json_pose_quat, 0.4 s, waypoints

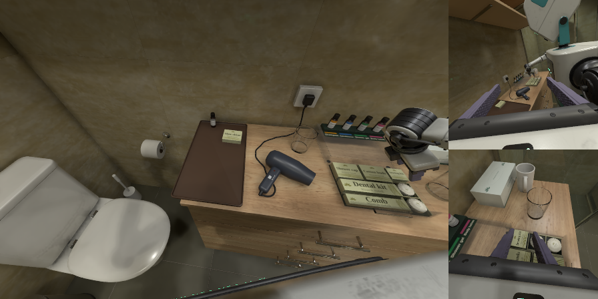R 333 -660 72, -9 -67 -74, -97 23 -9, 51. L 250 255 383, 18 -98 -7, -98 -17 -9, 128. Base. Camera 149 -13 489, 66 -11 -74, -17 -99 0
{"right": {"position": [0.333, -0.660, 0.072], "rotation": [0.253, 0.565, -0.742, 0.256], "gripper": 0.051}, "left": {"position": [0.250, 0.255, 0.383], "rotation": [0.412, 0.540, -0.493, 0.543], "gripper": 0.128}, "base": [0.000, 0.000, 0.000]}

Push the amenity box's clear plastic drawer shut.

{"right": {"position": [0.291, -0.620, 0.083], "rotation": [0.167, 0.733, -0.608, 0.256]}, "left": {"position": [0.249, 0.255, 0.383]}}
